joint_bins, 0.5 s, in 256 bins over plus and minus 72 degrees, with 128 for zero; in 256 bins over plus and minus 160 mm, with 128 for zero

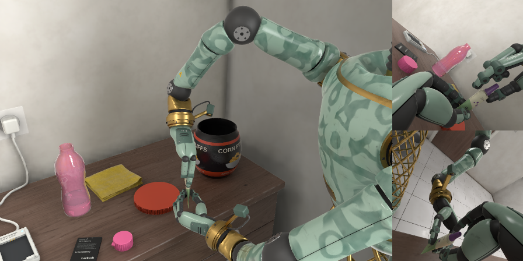R joints 122 -3 -17 89 -119 64 29, 393 -147 126, 4 1 -100, -15 99 0, 21, tips 13 16 104, 13 62 105, 5 37 62. L joints 48 -1 58 59 -72 59 64, 391 -143 80, 15 -98 15, -99 -14 6, 3, tips 13 -31 105, 17 -46 105, 4 -47 106. Torso joints 542. Camera 363 538 599, 1 -89 -46, -100 -1 0

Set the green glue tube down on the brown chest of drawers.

127 129 129 130 130 125 121 32 128 132 128 128 122 128 128 128 128 128 128 128 128 128 128 128 0 127 128 128 128 128 128 129 129 127 128
